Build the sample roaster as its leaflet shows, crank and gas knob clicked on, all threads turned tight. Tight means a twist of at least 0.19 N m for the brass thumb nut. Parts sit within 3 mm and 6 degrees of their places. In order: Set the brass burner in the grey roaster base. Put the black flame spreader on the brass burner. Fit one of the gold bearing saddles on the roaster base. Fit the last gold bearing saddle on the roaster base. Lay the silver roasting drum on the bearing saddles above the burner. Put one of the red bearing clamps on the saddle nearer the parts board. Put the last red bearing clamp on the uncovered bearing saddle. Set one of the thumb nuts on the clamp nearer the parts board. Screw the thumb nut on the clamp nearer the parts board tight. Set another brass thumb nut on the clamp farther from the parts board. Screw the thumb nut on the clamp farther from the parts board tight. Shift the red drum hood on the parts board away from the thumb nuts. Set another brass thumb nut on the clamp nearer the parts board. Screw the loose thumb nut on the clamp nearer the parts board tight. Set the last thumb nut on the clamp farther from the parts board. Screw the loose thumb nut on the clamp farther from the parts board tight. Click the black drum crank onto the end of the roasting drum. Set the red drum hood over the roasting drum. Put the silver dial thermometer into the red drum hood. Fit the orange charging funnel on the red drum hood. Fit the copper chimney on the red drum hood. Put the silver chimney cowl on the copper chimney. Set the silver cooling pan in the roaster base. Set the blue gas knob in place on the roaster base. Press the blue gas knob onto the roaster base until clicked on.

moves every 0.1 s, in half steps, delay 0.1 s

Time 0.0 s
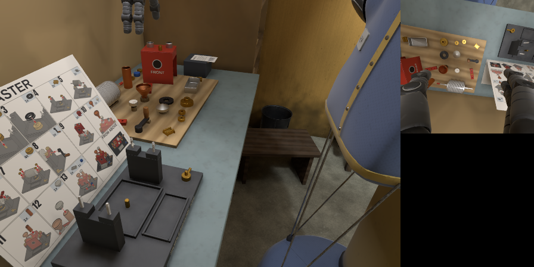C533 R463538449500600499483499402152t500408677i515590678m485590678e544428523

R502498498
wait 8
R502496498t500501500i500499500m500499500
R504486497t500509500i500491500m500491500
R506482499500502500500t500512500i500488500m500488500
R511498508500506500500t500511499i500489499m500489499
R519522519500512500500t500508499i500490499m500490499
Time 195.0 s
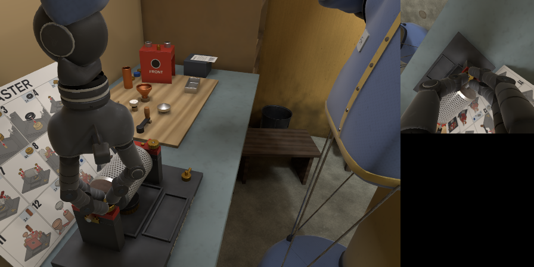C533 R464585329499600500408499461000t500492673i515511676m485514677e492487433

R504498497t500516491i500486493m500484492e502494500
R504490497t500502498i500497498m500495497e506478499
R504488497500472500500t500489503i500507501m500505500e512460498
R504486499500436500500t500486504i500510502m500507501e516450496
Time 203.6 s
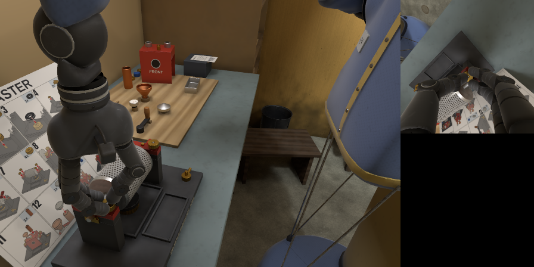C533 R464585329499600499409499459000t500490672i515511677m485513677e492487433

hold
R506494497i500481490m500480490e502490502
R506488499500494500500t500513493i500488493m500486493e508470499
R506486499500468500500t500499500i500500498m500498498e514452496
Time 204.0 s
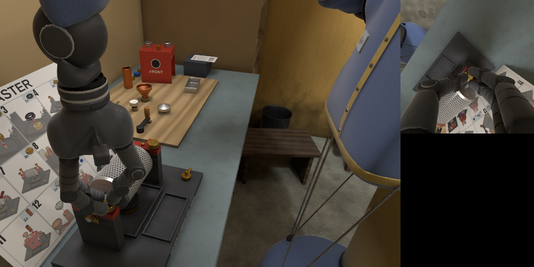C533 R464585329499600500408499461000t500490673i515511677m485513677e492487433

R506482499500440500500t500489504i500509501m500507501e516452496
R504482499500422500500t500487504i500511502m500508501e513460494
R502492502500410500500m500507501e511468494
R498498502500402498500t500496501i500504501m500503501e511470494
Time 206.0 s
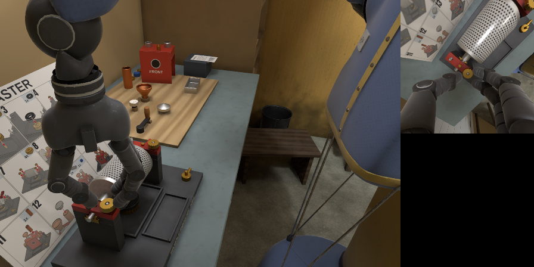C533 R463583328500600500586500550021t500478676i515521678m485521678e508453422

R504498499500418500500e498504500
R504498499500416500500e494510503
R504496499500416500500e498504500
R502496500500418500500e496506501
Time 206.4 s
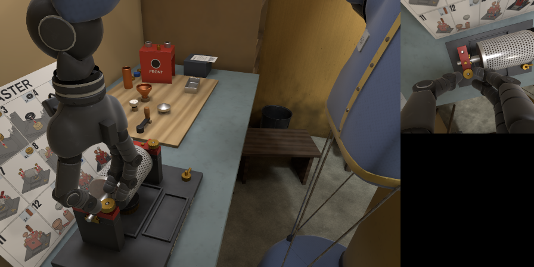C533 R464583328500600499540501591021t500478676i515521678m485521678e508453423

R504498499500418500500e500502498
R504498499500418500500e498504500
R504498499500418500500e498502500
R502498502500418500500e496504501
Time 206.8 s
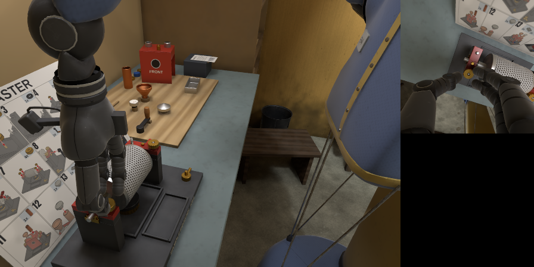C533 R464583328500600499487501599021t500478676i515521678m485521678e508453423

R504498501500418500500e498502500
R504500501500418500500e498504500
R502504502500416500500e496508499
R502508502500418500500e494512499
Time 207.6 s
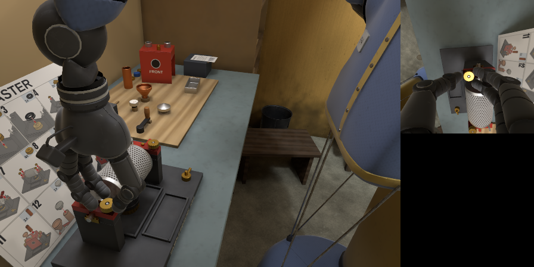C533 R464586329500600499408500539021t500478676i515521678m485521678e507454422

hold
Rt500501500i500499500m500498500
Rt500505500i500496500m500494500
hold
Rt500505500i500496500m500499499
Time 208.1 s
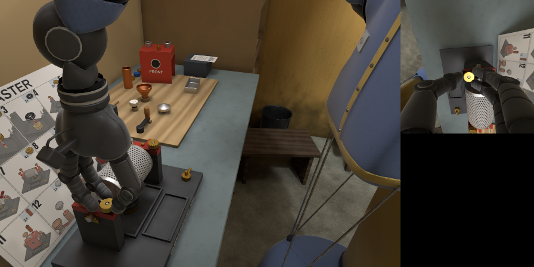C533 R464586328500600499408500539016t500481676i515519678m485519679e507454422

Rt500502500i500496500m500500499
Rt500499500i500496500
Rt500503499i500499500m500497499
Rt500516494i500490496m500487496
Rt500524488i500483492m500480492
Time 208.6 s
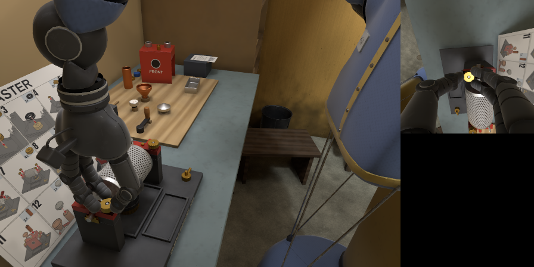C533 R464586328500600499408500540013t500482677i515516678m485519678e507454422

hold
Rt500515493i500488495m500484494
R504502499500530500500t500512495m500486495
R504502499500574500500i500488495m500486494
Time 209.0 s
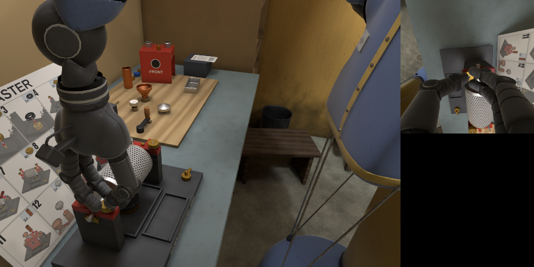C533 R464585328500600499408500540000t500492673i515512676m485514677e507454422

R502502500500600500500t500513494m500485494
R502502500500606500500t500513493i500487494m500484493
R504502499500606502500t500514493i500486494
R504502499500608502500t500515492m500483493
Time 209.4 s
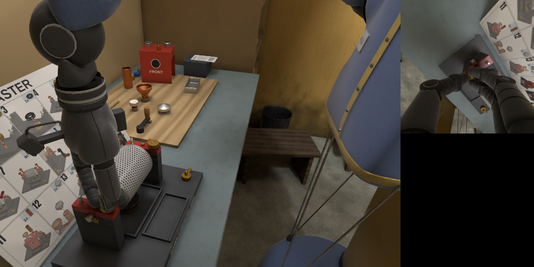C533 R463585328500600499459501591000t500492673i515512677m485515677e501464427

R504502499500606500500i500485493
R506502499500604500500t500516491m500482492
R506502499500602500500
R506502497500602500500t500518490i500484492m500481491
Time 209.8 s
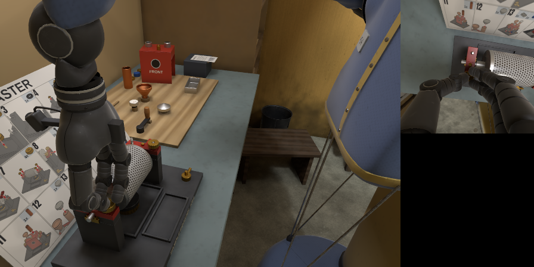C533 R463585329499600499527501596000t500492673i515512677m485514677e498471429

R508504497500602498500
R508502497498602498500t500519489i500483491m500480491
R508502497498602500500
R508502497500602500500t500520488i500482491m500479490
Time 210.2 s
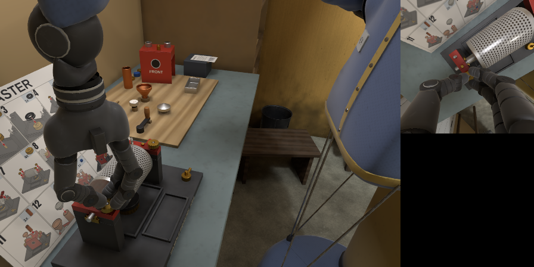C533 R462585329499600499586501551000t500492673i515512677m485514677e494480432

R507502495500590498500e493524497
R507502495500566498500t500522487i500481490m500478490e501498496
R507502495498546498500e505482495
R507502495498538500500e507478493
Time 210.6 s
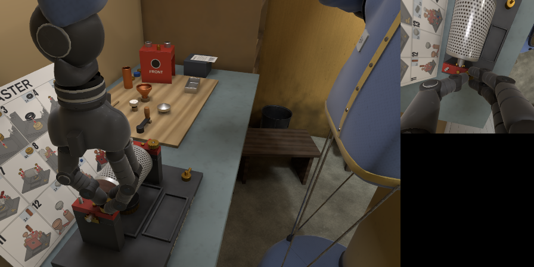C533 R463585330499600500599501490000t500492673i515511677m485514677e493483432

R505502493500536498500e509478491
R505502493500536498500e508480489
R505502493500536498500e509480493
R505502495500536500500e509480493
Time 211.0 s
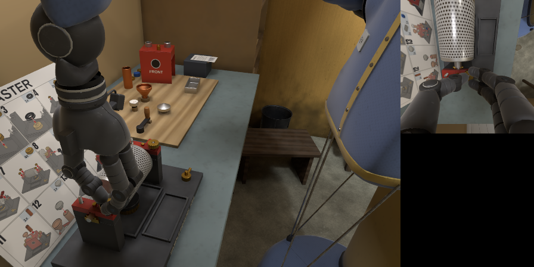C533 R463585330499600500593501463000t500491673i515511677m485513677e495477432

R505502495498534500500e507482493
R505502495498524498500t500523486i500480490m500478489e503490495
R503502493500516498500
R505502493500514498500e503498493
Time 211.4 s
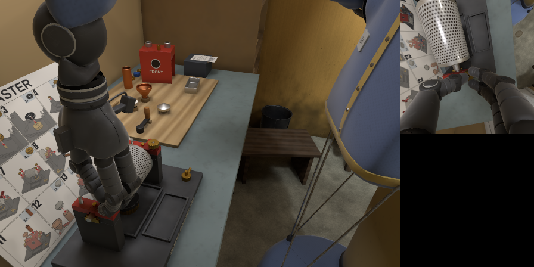C533 R463585330499600499582501443000t500491673i515511677m485513677e497472431

R505502493498514500500
R503502495498512500500e500500498
R503502495500512498500
R503502495500514498500e499504496
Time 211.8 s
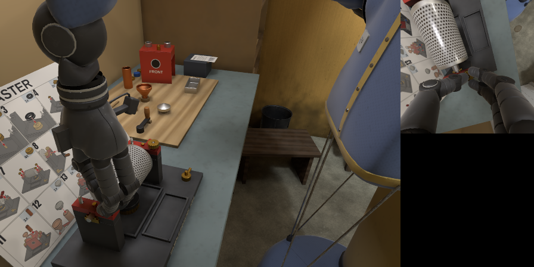C533 R463585330499600500577501436000t500491673i515511677m485513677e498470430

R503502495498514500500
R502498498500494500500
hold
hold
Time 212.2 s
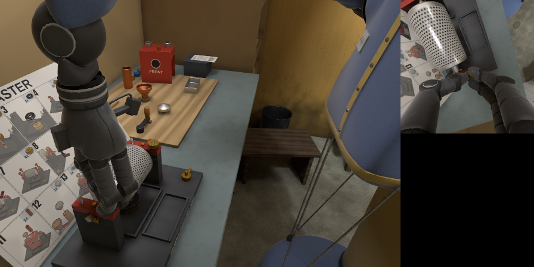C533 R463585330499600500576501435000t500491673i515511677m485513677e498469429

hold
hold
R502488500t500516492i500487494m500485493
R502474500t500481507i500519505m500517504
R502454500t500441508i500551506m500548506
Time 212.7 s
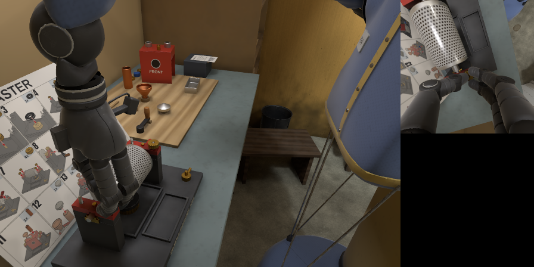C533 R463585330500600500576500435000t500492673i515511677m485513677e498469430

R502440502t500428503i500562503m500559503e518458499
R503442518t500446496i500553496m500552496e523444507
R501444536500498500500t500473494e521446529
R500456567500494500500
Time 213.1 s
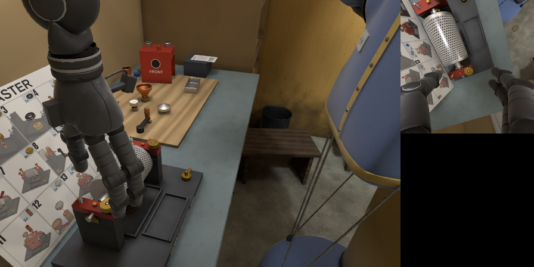C533 R463573332499600500576501435131t500421678i515575680m485574680e503457433

R498474595500492500500
R498486607500492498500t500499500
R500494607500492498500m500501500
R499498605502490500500t500501500e506486592
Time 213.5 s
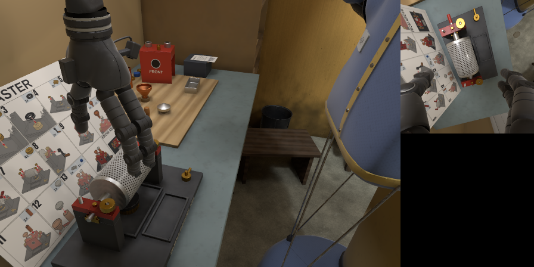C533 R462568349499600499579501439145t500415676i515583678m485582678e503454448

R499498603502490500500e511486587
R499498603502490498500e511490589
R499500603502492498500e513494589
R499500605502492500500e517494588
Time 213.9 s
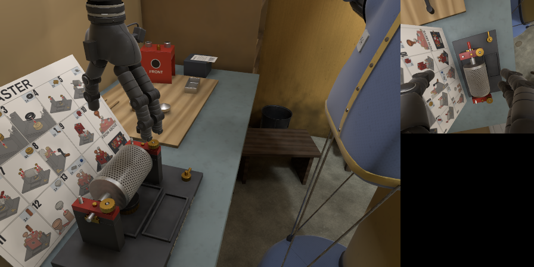C533 R462568372499600499584500445144t500416677i515583678m485583678e505451469

R499500603500490500500e521496586
R499498603500490500500
R499498603502492500500
R499498601502492498500
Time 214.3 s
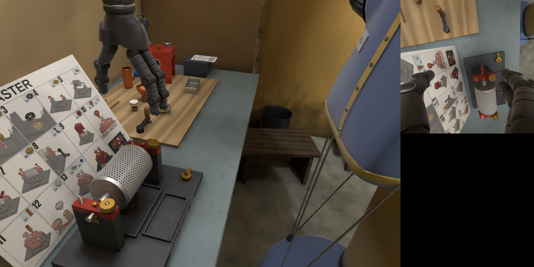C533 R461569396499600499587501451144t500416677i515583678m485583678e510449490

R499500601502492498500e529498575
R497500604502492500500e533496574
R499498603502490500500e535498574
R499496601500490500500e537502571
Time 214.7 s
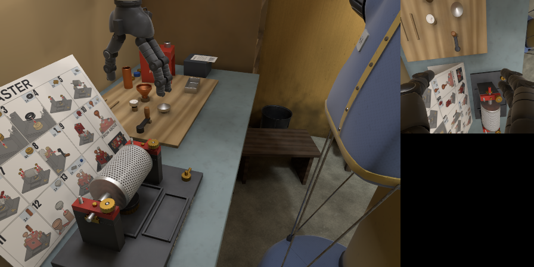C533 R460569422499600499591500458144t500416677i515583678m485583678e519448511

R499498601502492500500e539502569
R499500603502492500500e537510569
R497498602502490500500e533522574
R497498604502490500500e537522571
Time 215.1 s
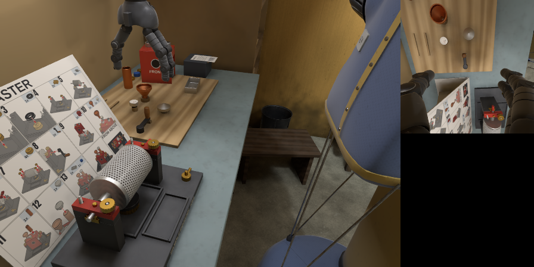C533 R460569442499600499593500463144t500416677i515583678m485583678e526449523

R499500603502492500500e540514563
R499498601502492500500e543508556
R499496601502492500500e542506552
R499498601502492500500e542508550
